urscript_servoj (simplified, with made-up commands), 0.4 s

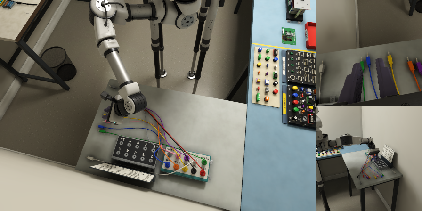R joints 71 111 -105 107 -109 99 129, 682 -325 174, -6 -71 -70, -100 9 -1, 22. Torso joints 662. Base. Camera 967 -36 952, -39 -7 -92, -6 100 -5
servoj([1.2425, 1.9376, -1.8306, 1.8678, -1.9057, 1.7202, 2.2535])
rq_move(204)
set_torso([0.662])
set_base([0.000, 0.000, 0.0000])

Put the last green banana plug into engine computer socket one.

servoj([1.1566, 1.7996, -2.0362, 1.7657, -2.1424, 1.6191, 2.2906])
